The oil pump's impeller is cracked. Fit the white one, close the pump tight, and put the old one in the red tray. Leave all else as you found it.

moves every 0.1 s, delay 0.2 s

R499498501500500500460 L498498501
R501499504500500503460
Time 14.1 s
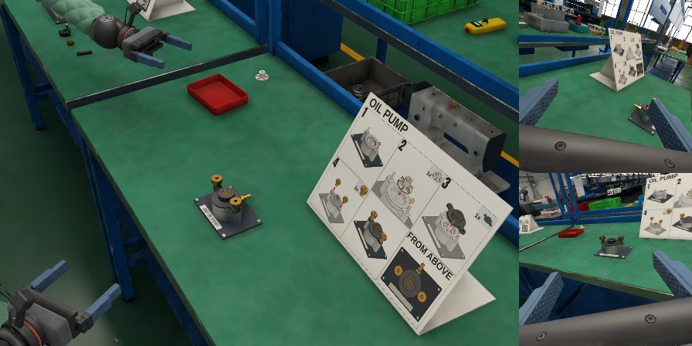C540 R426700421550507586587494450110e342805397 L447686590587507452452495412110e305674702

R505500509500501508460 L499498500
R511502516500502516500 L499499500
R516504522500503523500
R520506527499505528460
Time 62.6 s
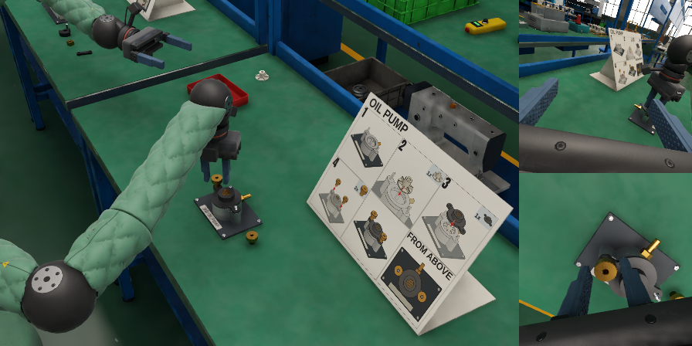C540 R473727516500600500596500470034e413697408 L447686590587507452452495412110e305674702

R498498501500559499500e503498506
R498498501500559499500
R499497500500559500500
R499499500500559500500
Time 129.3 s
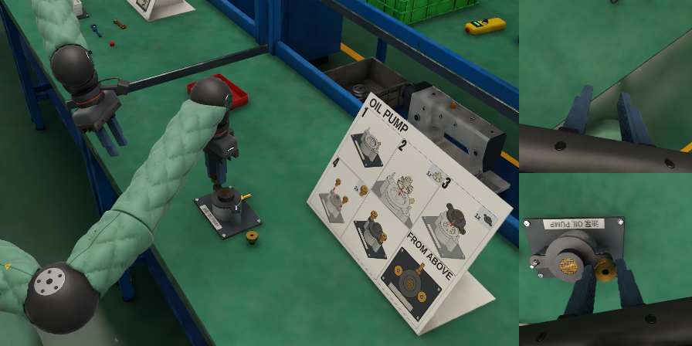C540 R473727517500600500433500574025e414698409 L417712527532594490469500405032e341618636

R499500501500557500500
R499500501500559500500e502502504
R499500501500560500500
R499501501500560500500
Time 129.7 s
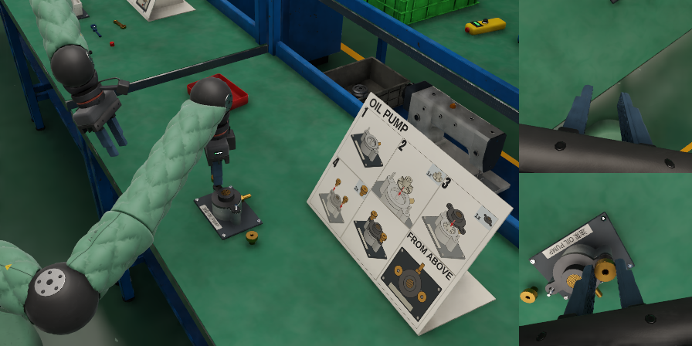C540 R473727517500600500489500599025e414698409 L417712527532594490469500405032e341618636

R499501501500559500500e502501504
R499501501500560500500
R499501501500559500500
R499501501500561500500
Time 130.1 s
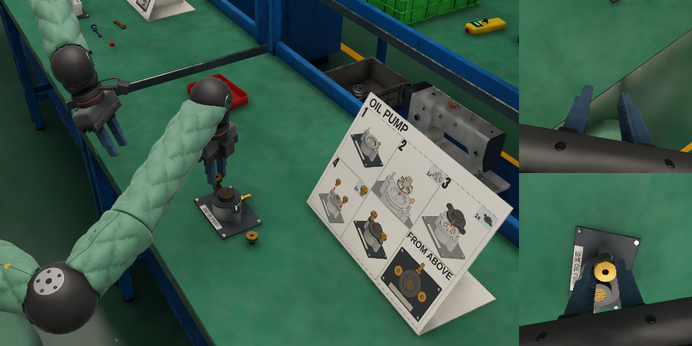C540 R473727516500600500566500576025e414698408 L417712527532594490469500405032e341618636

R499501501500560500500
R499501501500560500500e502500504
R499501501500560500500
R499501501500559500500
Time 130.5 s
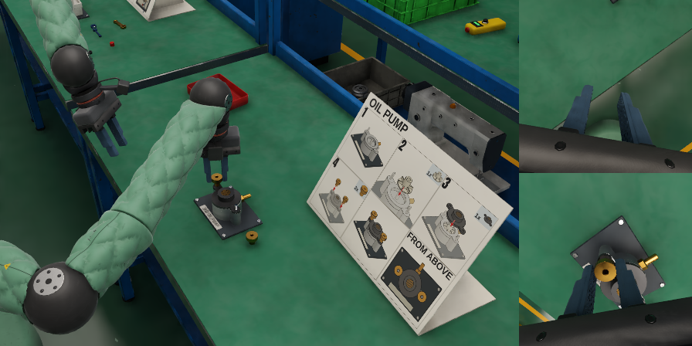C540 R473727516500600500600500501025e414698408 L417712527532594490469500405032e341618636

R499501501500560500500
R499501501500560500500
R499501501500560500500e502501504
R499501501500560500500
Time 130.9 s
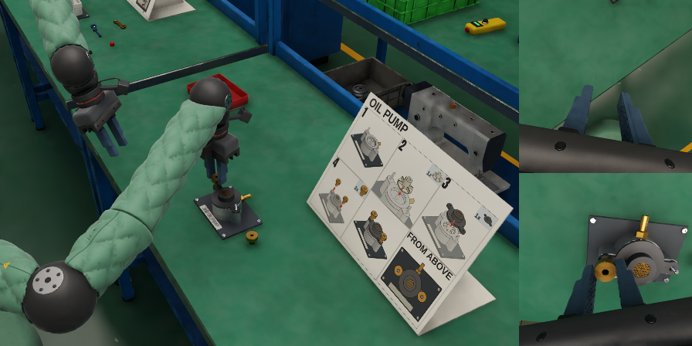C540 R473727516500600500568500427025e414697408 L417712527532594490469500405032e341618636

R499501501500559500500
R499501501500559500500
R499501501500560500500e501501502
R499501501500559500500
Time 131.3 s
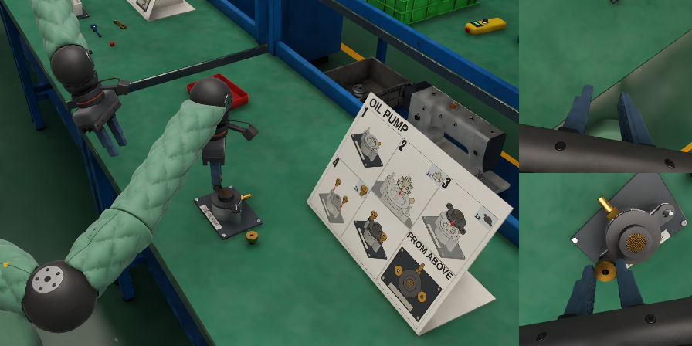C540 R473727517500600500491500400025e414697408 L417712527532594490469500405032e341618636

R499501501500560500500
R499501501500559500500
R499501501500560500500
R499501501500555500500
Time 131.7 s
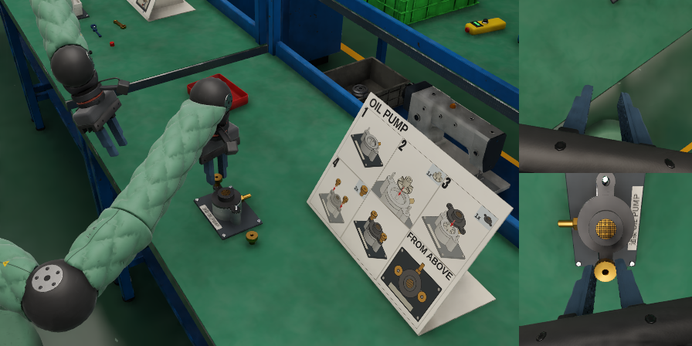C540 R473727517500600500420500440025e414696408 L417712527532594490469500405032e341618636

R499501501500536500500e502500504
R499501501500516500500
hold
hold
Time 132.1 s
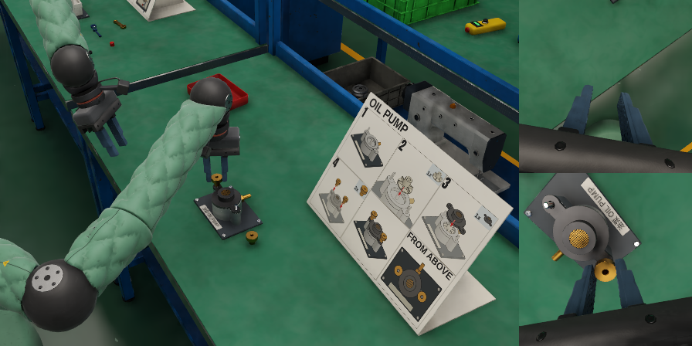C540 R473727517500600500400500498025e414696408 L417712527532594490469500405032e341618636

R499501501500500500510
R499501501500500500509
hold
hold
